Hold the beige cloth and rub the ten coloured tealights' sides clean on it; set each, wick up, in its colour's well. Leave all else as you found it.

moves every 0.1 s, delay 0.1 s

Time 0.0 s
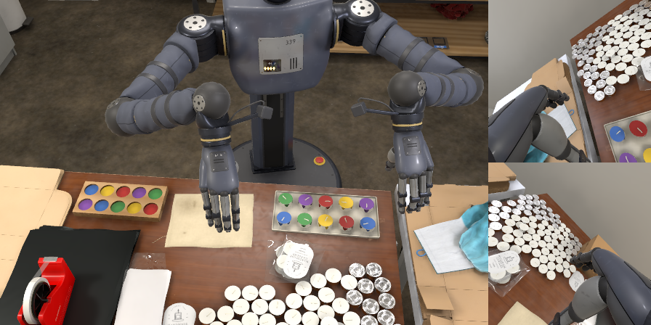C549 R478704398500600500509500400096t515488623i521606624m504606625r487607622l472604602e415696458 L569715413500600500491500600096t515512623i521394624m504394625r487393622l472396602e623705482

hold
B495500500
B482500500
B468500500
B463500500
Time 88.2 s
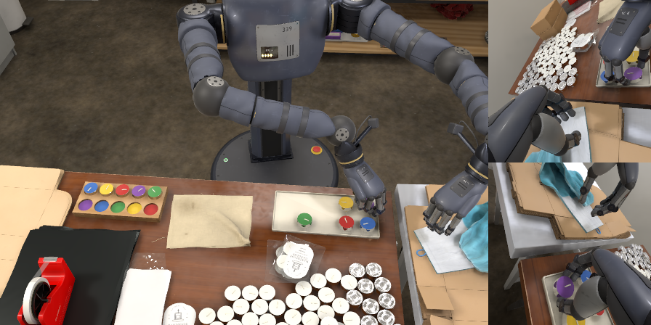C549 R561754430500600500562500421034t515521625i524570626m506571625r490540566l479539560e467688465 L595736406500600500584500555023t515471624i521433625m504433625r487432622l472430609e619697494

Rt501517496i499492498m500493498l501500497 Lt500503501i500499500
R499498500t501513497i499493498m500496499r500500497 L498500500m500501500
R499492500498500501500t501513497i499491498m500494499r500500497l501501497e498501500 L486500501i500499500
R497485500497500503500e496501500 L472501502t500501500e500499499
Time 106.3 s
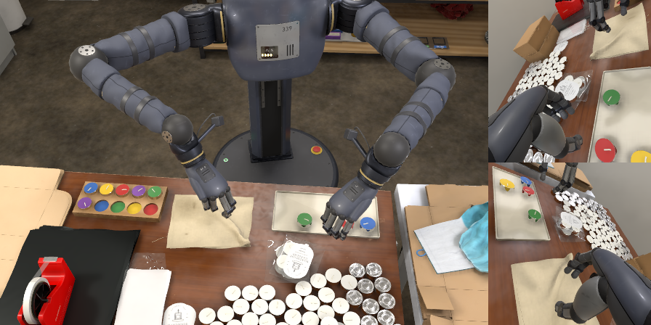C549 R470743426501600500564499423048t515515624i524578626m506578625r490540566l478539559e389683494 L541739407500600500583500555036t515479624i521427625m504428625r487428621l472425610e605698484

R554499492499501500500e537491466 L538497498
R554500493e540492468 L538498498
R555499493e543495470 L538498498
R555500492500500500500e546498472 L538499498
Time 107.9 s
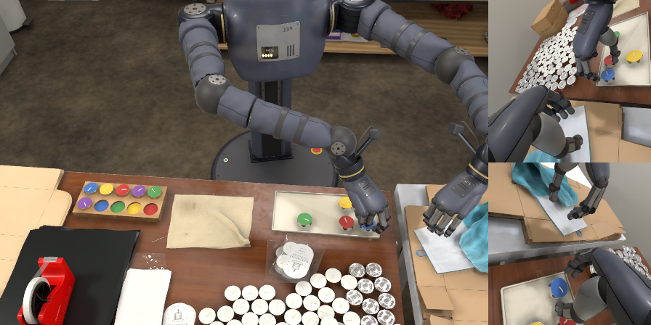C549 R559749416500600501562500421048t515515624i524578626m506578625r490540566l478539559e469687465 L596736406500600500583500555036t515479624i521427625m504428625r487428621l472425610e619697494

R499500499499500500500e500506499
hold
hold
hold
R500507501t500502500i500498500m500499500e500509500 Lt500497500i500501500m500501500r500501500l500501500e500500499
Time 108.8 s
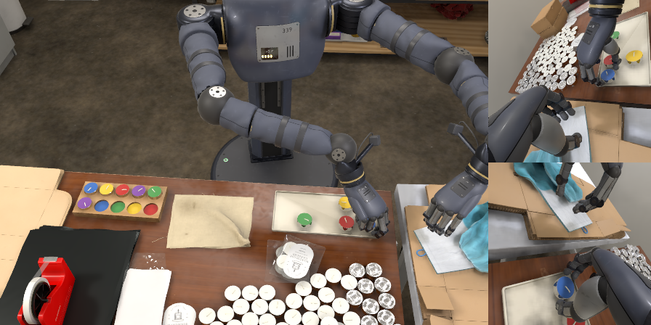C549 R559754415500600500562500421041t515519624i524573626m506575625r490540566l478539559e469696465 L596736406500600500583500555028t515475624i521431625m504431625r487431621l472428610e619697494

Rt500504500m500496501 Lt500497500i500502500m500501500
Rt501500500i500498500m500500501e501506500 Lt501493499i500504500m500503500
Rt501506499i500496499m500499499r500500499 Lt501491498i500506499m500504500
Rt501512497i499494498m500497498r500500497l501500497 Lt500504500i500499500m500500501
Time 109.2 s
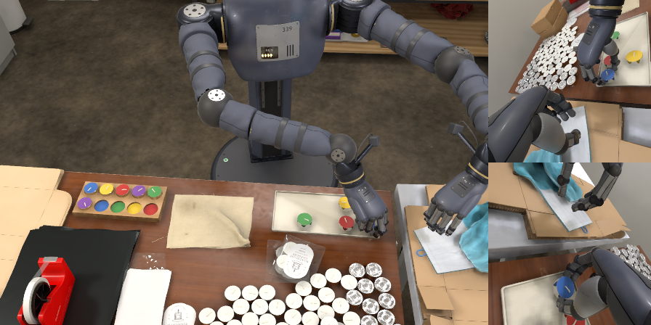C549 R559754415500600500562500421034t515521625i524570626m506571626r490540566l478539559e469698465 L596736406500600500583500555021t515470624i521434625m504432625r487432621l472430610e619697494

R500498500t500510498i499495499 L497500500t499507501m500499500
R499491501499500502500t501510498i499493498m500497499r500500497 L486500501
R496483501497499504500t501510498i499491498m500496499r500500497l500500498 L472501502
R484478503493498507500l500500498 L459501502
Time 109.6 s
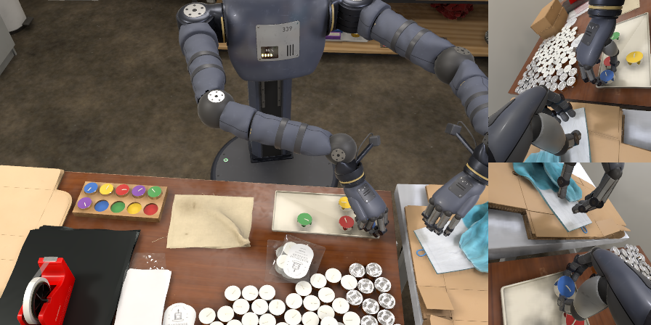C549 R559753415499600499562500421031t515524624i524570626m506570624r491540563l479539557e469698465 L593736406500600500583500555024t515472624i521433625m504433625r487432621l472430610e619697494

R470478504490497510500r500500497l500501498 L450501502e494499495
R457486505489496511500t502512498r500500497l501501498e464477497 L446501503
R448495506489496512500t502514497i499491498m500496499l500501498 L445501503
R444500506489497512500t502515497i499490498m500495499r499501498l500501498 L446502503
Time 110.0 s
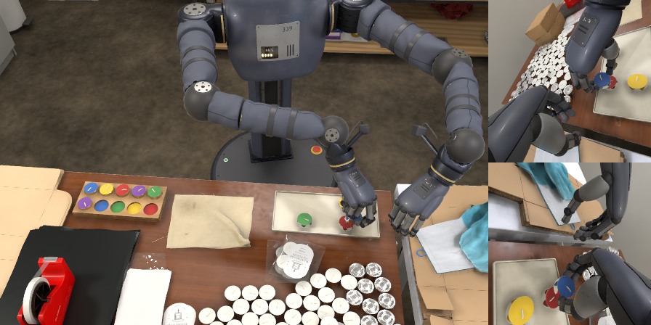C549 R546744416487598485565497424031t515524624i524569625m506569624r491540560l479540554e459690463 L573737406500600500583500555025t515473624i521433625m504433625r487432621l472430610e616698492

R444501506489497512500l500501498 L446501502e483498489
R444502507490496512500t502514497r500501498 L447502503e481498488
R445501507490496512500t502512497i499491498m500496499r500501499l500501499 L447501503e478499487
R445502506490497512500t502511498i499492498m500497499 L447502503e476499487
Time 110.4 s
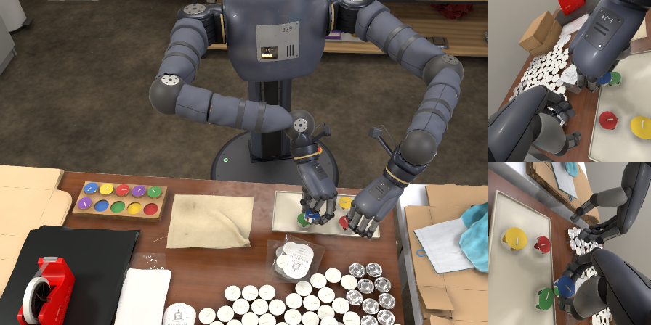C549 R522744418472590468570496428030t515524624i524569626m506569624r490541557l479541552e440684464 L550737407500600500583500555025t515473624i521433625m504433625r487432621l472430610e609698486

R445502505489497512500t501510498i499493498m500498499r500502499 L447501502e473496486
R444502506489497512500t501509498 L447501502499501500500
R444501506490497511500 L447501502
R444502506490496511500e459498521 L447502503
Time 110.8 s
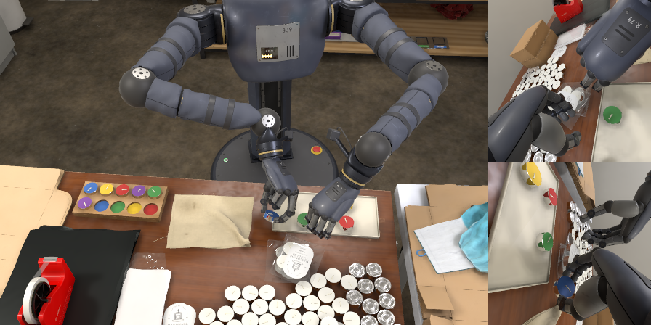C549 R497745419459577452574497433031t515524624i524569625m506569624r490542556l478542551e422683470 L527738407500600500584500555025t515473624i521433625m504433625r487432621l472430610e597697480

R446503506489496512500t502511498i498492499e462499522 L447502503
R452503505489497512500t502512497m500497499e467502521 L447501502
R461503504490497511500t502510498m500498500e475506518 L447503503
R476502503493498508500t501508499i499493499e485504511 L448508503
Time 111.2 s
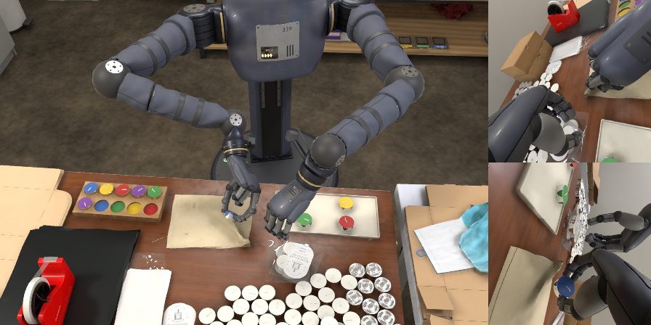C549 R473745421451561438578499437031t515524624i524570626m506569624r490543556l478542551e405683479 L503739408500600500584500555025t515473624i521433625m504433625r487432621l472430610e581696475

R491502501496499505500t501506499i499493498m500499500e495502503 L452515502
R499502500r499500500e501501499 L464527501
Rt501506499i499495499l500499500 L476535501
R501503500m501500500r500500501l500499501 L488531501
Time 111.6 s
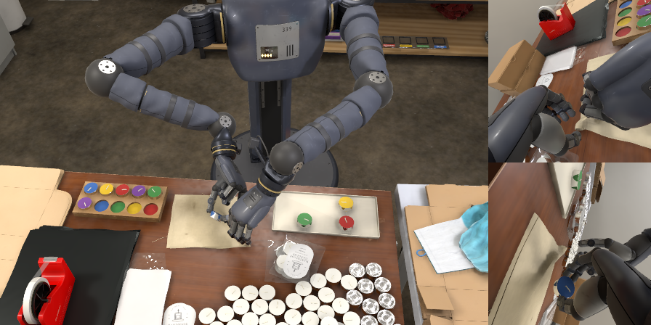C549 R467746421448552432579500439031t515523624i524569626m506569625r490543556l478542551e401684481 L483746409500600500584500555025t515473624i521433625m504433625r487432621l472430610e563698474

R500505500 L496521501
R500508500r500500501 L500510500
R500511500
R500513501 L501501500500501500500
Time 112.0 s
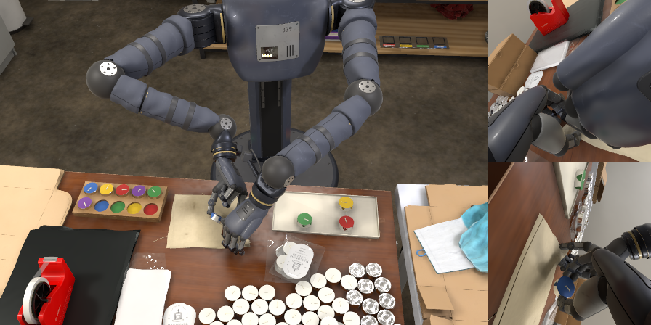C549 R467748421448552432579500439032t515523624i524570626m507570625r490543557l478541552e402685481 L480755409500600500584500555025t515473624i521433625m504433625r487432621l472430610e559704474

R500513500
R500508500
Rt500505499i500495499m499499500r500500501l501500501
Rt501507499i500494499m499498500 Li500499501
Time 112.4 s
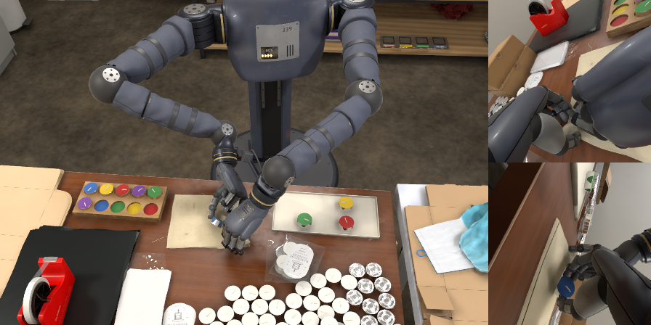C549 R467753421448552432579500439032t515523624i523570626m507570625r490542557l478541552e403689480 L480755409500600500584500554025t515473624i521433625m504433625r487432621l472430610e559704474

L500501500
R498500502 Lt500496500i500503500m500503500r500504500l500505500
R483501514 Li500506500m500504500r500505500
R467501526t501506499e464511533 Lt500496500l501506500
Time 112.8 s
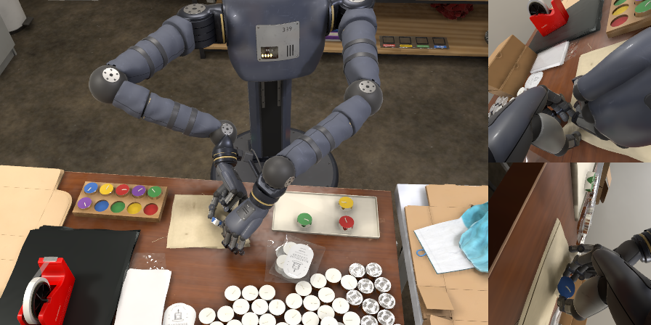C549 R467753422448552432579500439031t514523624i524569626m506570625r490542558l479541553e402689480 L480755409500600500584500554024t515473624i521433626m504433625r487433621l472431610e559704474

R459501533r500499501l500499501 Lt500496500i500506500m500504500r500505500l501507500
R458501534e458512554 Li500506499m500504500r500505500l500506500
R459501534e461512560 Lt500496500i500506499m500504500r500505500l500506500
R464500528e469511558 Lt500496500i500505500m500504500r500505500l500506500
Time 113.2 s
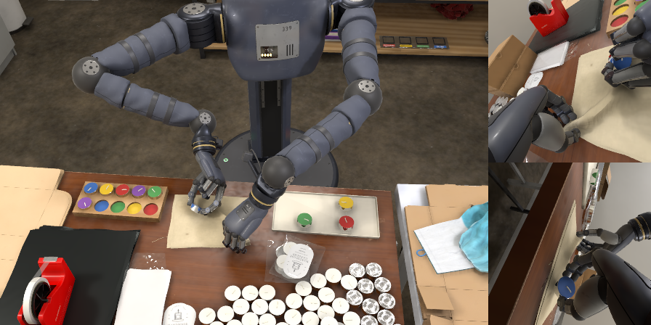C549 R451753434448552432579500439031t514523624i524569626m506570625r490542559l478540554e385693498 L480755409500600500584500554013t515468624i521440625m504439625r487440621l473440610e559704474

R494498504 Lt500496500i500504500m500504500r500505500l500506500
R526495478 Lt500496500i500504500m500504500r500505500l500506499
R544497463 Lt500495500i500505500m500504500r500505500l500506499
R547501462 Lt500495500i500505500m500504500r500505500
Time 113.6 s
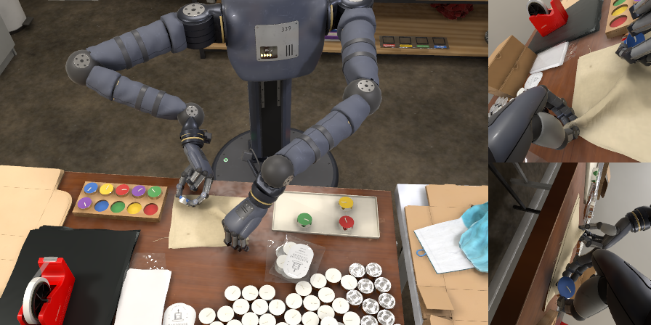C549 R447752437448552432579500439031t514523624i524569626m506570625r490541559l478540554e381696504 L480755409500600500584500554005t515464624i521445625m504444625r487446622l472447610e559704474

R545503465e542501450 Lt500494499i500506499m500504500r500505500
R538504470i499495499e537501462 Lt500492499i500507498m500505500r500504500
R508502494e507501493 Lt500496499i500503499m500505500
R474501522e476501525 Li499503499m500506499
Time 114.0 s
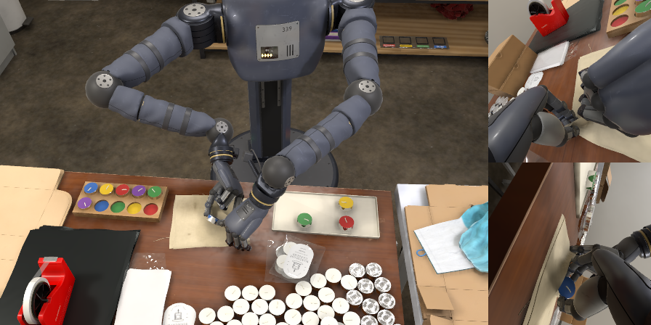C549 R466753422447552433579501439031t514523624i524569626m506570625r490541559l478540554e399696483 L480755409500600500584500554001t515463626i522448626m504447626r487452622l472451609e559704474

R455500536e459500545 Lt500492497i499505498m500503498
R454500537e459498552 Lt501485496i499509497m500503498
R456501535e462498558 Lt502478493i499512496m500504497
R463500530e471499554 Lt502477492i498513495m500506497
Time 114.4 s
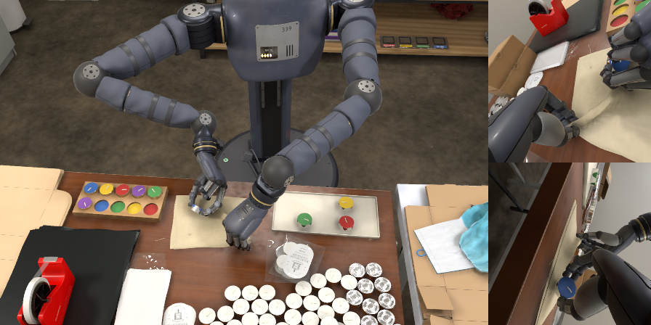C549 R451753434448552432579500439031t514523624i524569626m506570625r490541559l478540554e385696499 L480755409500600500584500554001t515464625i522448626m504448626r487453622l472451609e559704474

R493497506e495499510
R526495478t501505499e520498462 Lt502477491
R544497463t501506499e535499441
R546501463e540500444
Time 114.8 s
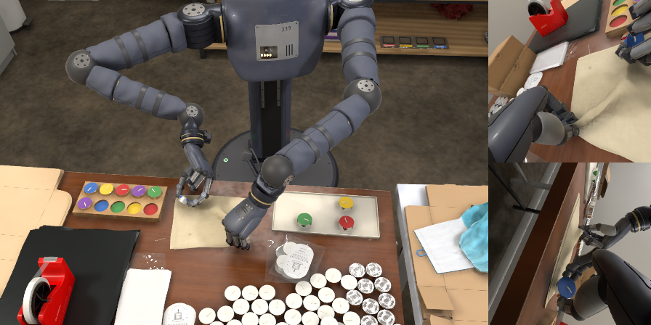C549 R447752437448552432579500439032t514523624i524569626m506570625r490541559l478540554e381695504 L480755409500600500584500554000t514463626i521449626m503448626r487453622l472451609e559704474

R544503465t501507499e542502451
R538504470e538503462
R508503495e507502493
R474501521e475500525
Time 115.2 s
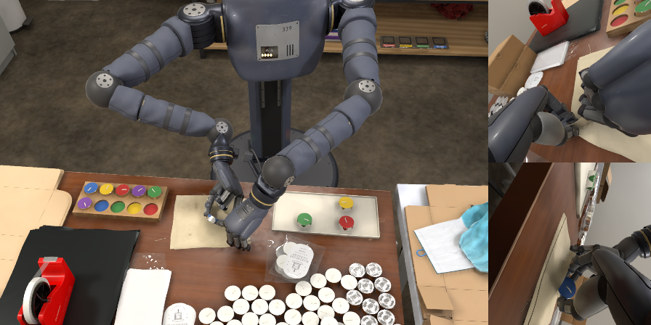C549 R466753422447552433579501439032t514523624i524569626m506570625r490541559l478540554e399696483 L480755409500600500584500554000t514463626i521449626m503448626r487453622l472451609e559704474

R456500535e459499544
R454500537e459499552
R455500536502500498500e462499561
R458498532505501496500e464497567
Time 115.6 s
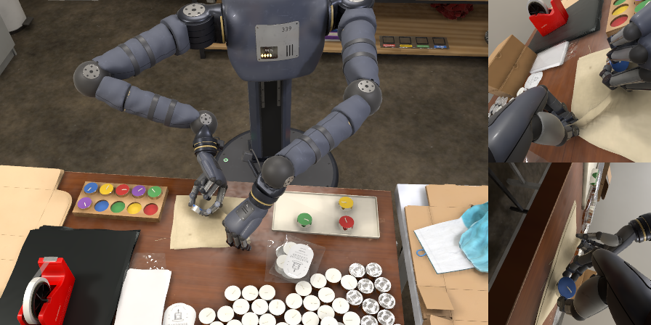C549 R451753434448552432579500439031t514523624i524569626m506570625r490541559l478540554e385696498 L480755409500600500584500554000t514463626i521449626m503448626r487453622l472451609e559704474

R468486519509502492500e475492556
R479473504512503489500
R478472496513503487500
R468481495514503486500t501506499
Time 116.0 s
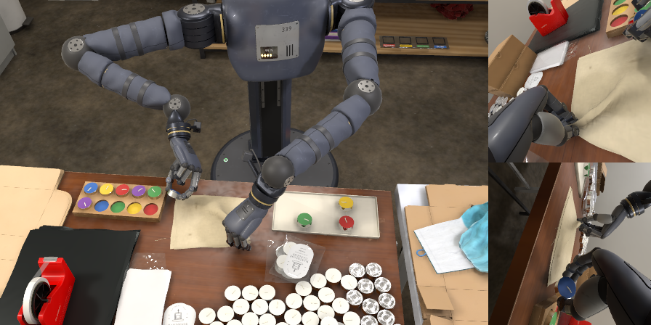C549 R437748442453565441578499437032t514523624i524569626m506570625r490541559l478540554e373693522 L480755409500600500584500554000t514463626i521449626m503448626r487453622l472451609e559704474

R461489494514503486500
R458495494514503486500
R458498494514504486500
R458499494513504486500
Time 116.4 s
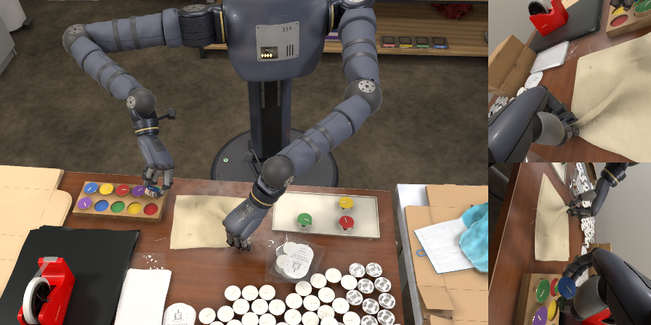C549 R422743440465584458574497433032t515523624i524569626m506570625r490541559l478540554e370694537 L480755409500600500584500554000t514463626i521449626m503448626r487453622l472451609e559704474

R458500494513503487500
R458500494514503487500
R459500494514503486500
R459502494514503486500
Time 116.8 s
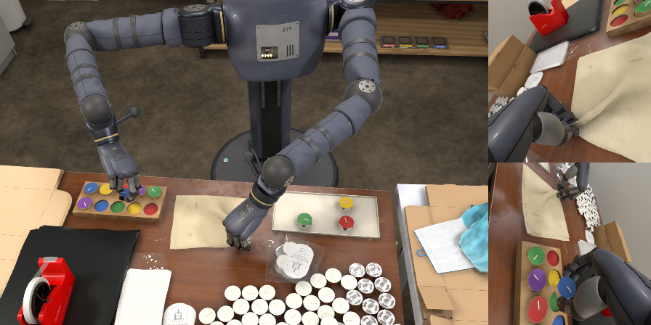C549 R404743438482596478570497429032t515523624i524569626m506570625r490541559l478540554e370694540 L480755409500600500584500554000t514463626i521449626m503448626r487453622l472451609e559704474

R463506495513503486500
R470509495512503488500
R482509497508502493500
R494507498
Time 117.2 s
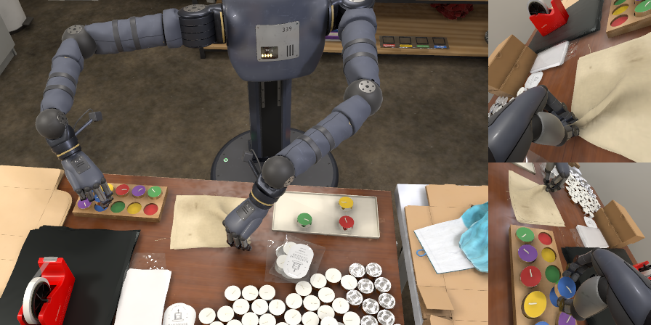C549 R389745436501600498566498425032t515523624i524569626m506570625r490541559l478540554e371693532 L480755409500600500584500554000t514463626i521449626m503448626r487453622l472451609e559704474

R500504500
hold
R500501500
hold
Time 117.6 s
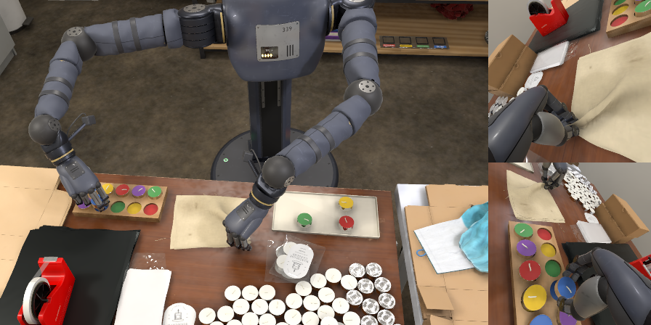C549 R387747436503600500566498425032t515523624i524569626m506570625r490541559l478540554e371692530 L480755409500600500584500554000t514463626i521449626m503448626r487453622l472451609e559704474

hold
hold
R501503500504500497500 L500501500t502479492i500510496m501504497r500498500l500498501
R501506500506500495500 Lt502491496i500500499m501497499r500492500l499493501
R500507499505500496500 Lt501505499i500488501m501488500r500481502l499484501
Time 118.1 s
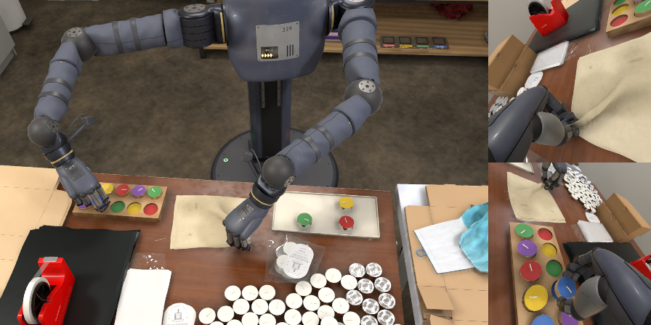C549 R388748436506600504566499425032t515523624i524569626m506570625r490541559l478540554e372692529 L480755409500600500584500554000t515463626i521449626m503447626r487452622l472450609e559704474

R500506500 Lt500510499i499485500m501488500r500482500l500481500
R500505500 Lt501512500i500482500m500488500l501488499
R500504500 Lt500508500i500484498m500494500l501494499
Lt500503500i500488498m500498500
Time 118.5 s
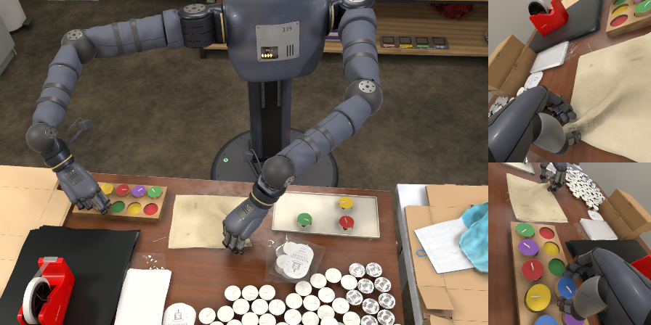C549 R388750436508599507566500425032t515523624i524569626m506570625r490541559l478540554e372692527 L480755409500600500584500554023t515473624i521435625m504433625r487433622l472432609e559704474

hold
hold
Lt500495499i500497501r500502500l500502500
Lt501489498i500503501m500502499
Lt501483496i500507501m500504499
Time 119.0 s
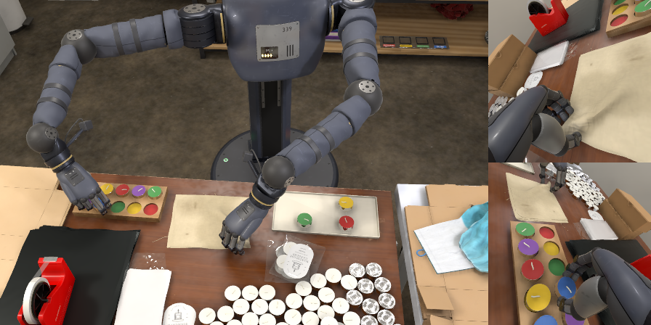C549 R388751436508599507566500425031t515523624i524569626m506570625r490541559l478540554e372692527 L480756409500600500584500554029t515473624i521426624m504433625r487433622l472431609e559704474

Lt501485496i500508500
Lt501492497m500503499
Lt500499500m500502500r500502500l500502500
Lt500504502i500499500
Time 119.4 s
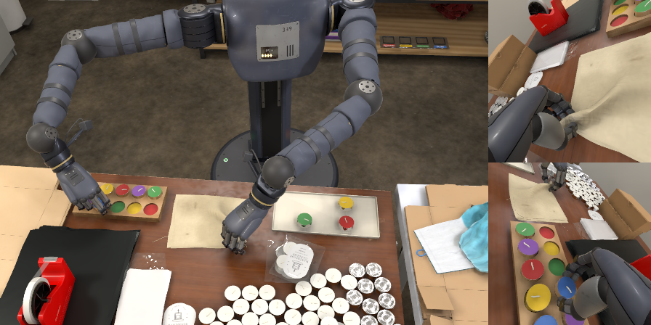C549 R388751436508599507566500425031t515523624i524569626m506570625r490541559l478540554e372692527 L480756409500600500584500554006t516456620i521433624m504437624r487435622l472433609e559704474

Rt500507499 Lt499506502
Lt499505502r500502500l501502500
Lt499504502i500498501
Lt500503502
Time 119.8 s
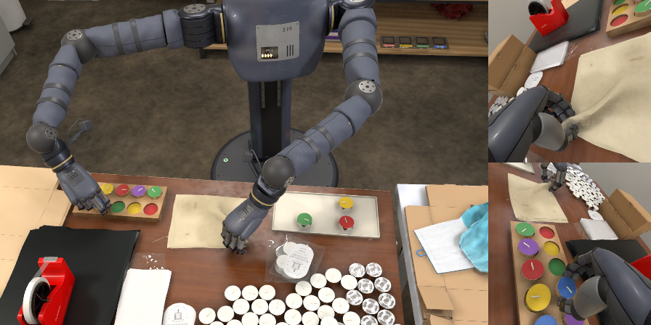C549 R388751436508599507566500425031t514523624i524569626m506570625r490541559l478540554e372692527 L480756409500600500584500554012t515462622i521433624m504438625r487437622l472435609e559704474

Lt500503501i500498501
Lr500501500l500501500
Lt500501500
Rt501506499
Rt500504499i500497499m500499499 L500500500
Rt500501500i500499500m500499500 Lt500504500i500498500m500497500r500497500l500497500
Rt500499500i500501500m500501500 L500499500t500509501i500497500m500493501r500492500l500492500
R500500500t500498500i500503500m500503500 L500496500t500512501i500496501m500491501r500490500l500490500
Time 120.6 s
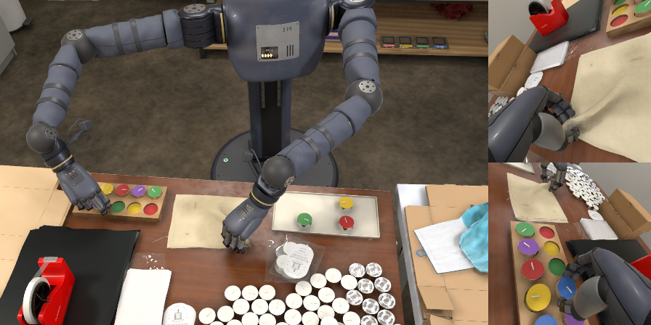C549 R388751436508599507566500425032t514522624i524569626m506570625r490541559l478540554e372692527 L480755409500600500584500554017t515466624i521431625m504437625r487438622l473436609e559704474

R500498500t500497500i500504500m500504500 L500493500i500497500r500492500l500492500
R502489500t500496500i500505500m500505500 L501490500m500496500
R508481499t501495500i500508500m500506500r500499503l500499502 L502487500
R524481497499501501500r500499505l501498503 L507482500
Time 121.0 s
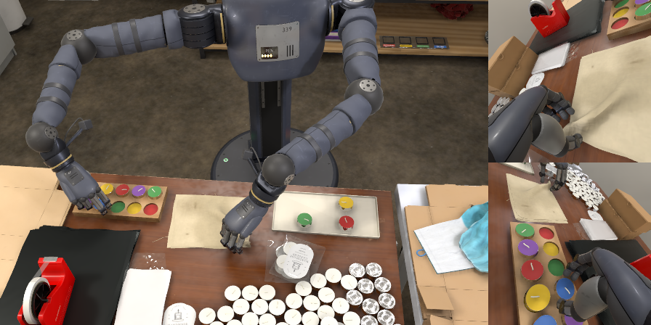C549 R388749436508599507566500425039t514519624i524573626m506574625r490541559l478540554e372692527 L480753409500600500584500554034t515477625i521428625m504428626r487428622l473426609e560703474

R540485495i500503499 L514479500
R550492493l501499502e501494494 L524481500e525488497
R555497492499501501500r500500502l500500502 L531485500
R555499492r500500502 L535491500
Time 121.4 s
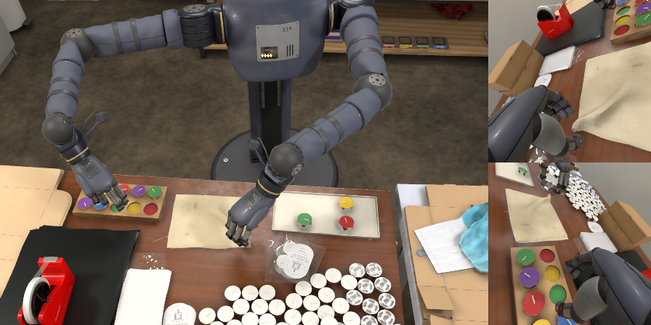C549 R403743435507600506565500424048t514515624i524578625m506578625r490540564l479538557e372691526 L486745409500600500584500554035t515478625i521428625m504428625r487428622l473426609e566698474

R555501493 L536495500
R554500493499500501500l500501501 L537498500
R554500493 L537499500
R555500493499501500500e512488472 L537500501e529499506
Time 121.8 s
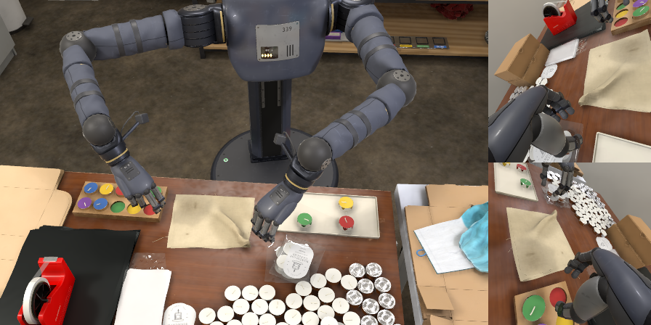C549 R426743432505600505564500423048t515515624i524578625m506578625r490540566l478539559e375688518 L501742409500600500584500554035t515478625i521428625m504428625r487428622l473426609e580698475

R555500493499501500500 L536500501
R554499493499501501500 L536499500
R554500492 L536500500
R554500492499500501500 L536500500
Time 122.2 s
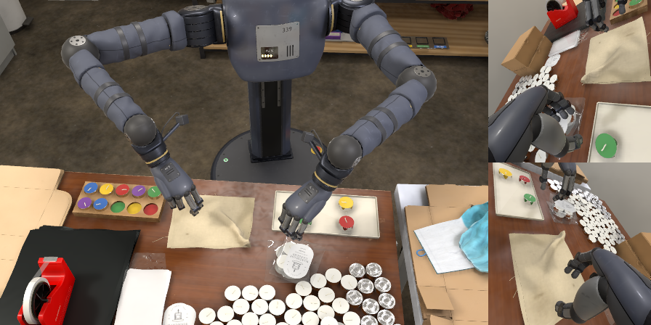C549 R450743429504600504563500423048t515515624i524578625m506578625r490540566l478539559e381684505 L517742410500600499584500554035t515478625i521428625m504428625r487428622l473426609e593698479

R554501493499501501500e528487464 L537500500
R555500493e532487464 L537500501
R555500493e534489466 L536500501
R554500493499500501500 L536499500
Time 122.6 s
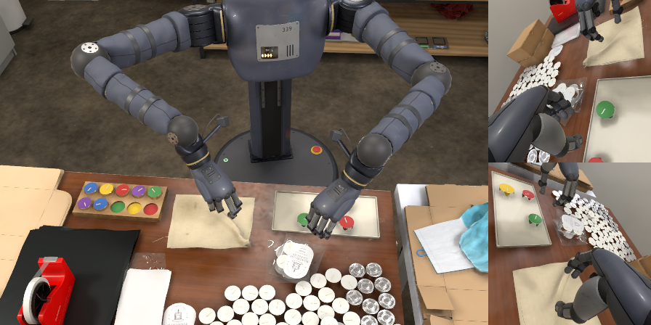C549 R474743426503600503563500422048t515515624i524578625m506578625r490540566l478539559e394678490 L533742410500600500584500554035t515478625i521428625m504428625r487428622l473426609e603699483

R553500492 L536499500
R554500492499501501500 L535500500
R554501493e545495474 L532500500e515498509
R554503493498501500500e547496477 L526500500
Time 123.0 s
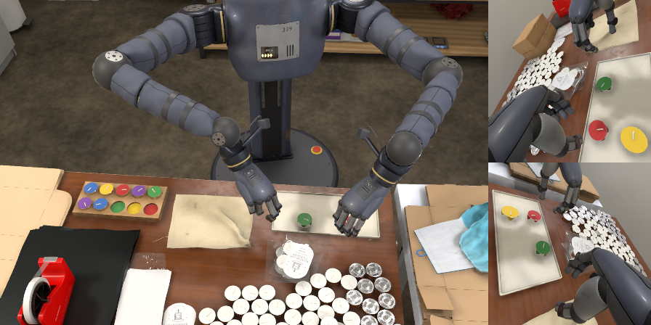C549 R498743423501600502562501422048t515515624i524578625m506578625r490540566l478539559e411676476 L549742410500600500584500554035t515478625i521428625m504428625r487428622l473426609e611701488

R549507493498501501500 L518500500
R536515495 L508500500
R520519497 L502500500
R507512499
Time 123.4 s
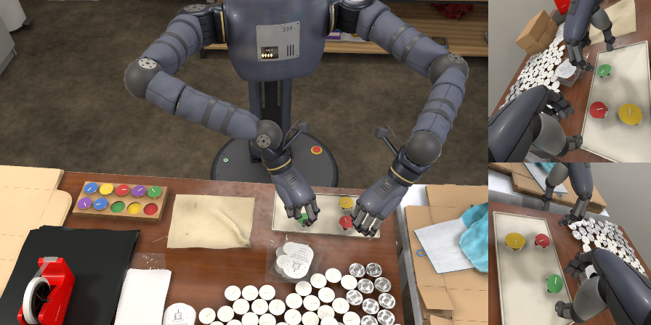C549 R518747420500600501562501421048t515515624i524578625m506578625r490540566l478539559e430677468 L557742410500600500584500554035t515478625i521428625m504428625r487428622l473426609e615700491

R501504500
hold
hold
R500501500t500501500 Lt500497500m500501500r500501500l500501500
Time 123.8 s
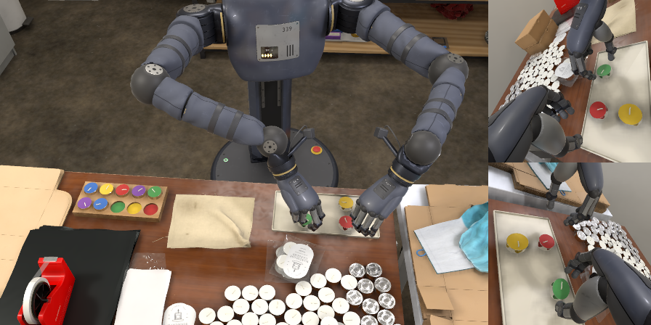C549 R520750420500600500562500421048t515515624i524578625m506578625r490540566l478539559e432679467 L557742411500600500584500554035t515478625i521428625m504428625r487428622l473426609e615700491

R500507500t500505500i500495500m501496500 L500500500t500496500i500504501m500505500r500505500l500504500
R499512500
R499510501t500505500m500496500 Li500505500l500503500
R500504500t500504500i499496500m500496500
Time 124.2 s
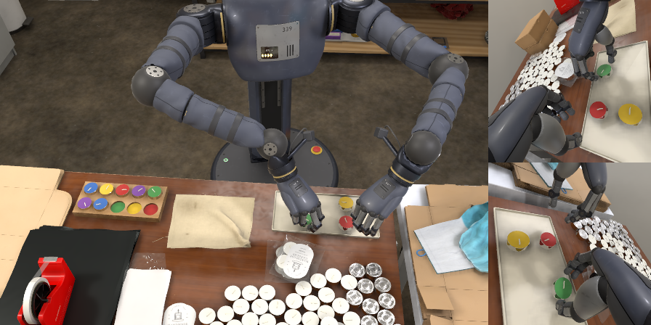C549 R520753420500600500562500421041t515519624i524575625m507575625r490540566l478539559e433681466 L557742411500600500584500554029t515475625i521430626m504431625r487431622l473429609e615700491

Rt500504500i500496500m500496500
R500500500t500504500m500496500
Rt501504499i500499500m500499500
Rt501510498i499496499m500497499r500500498l501500498
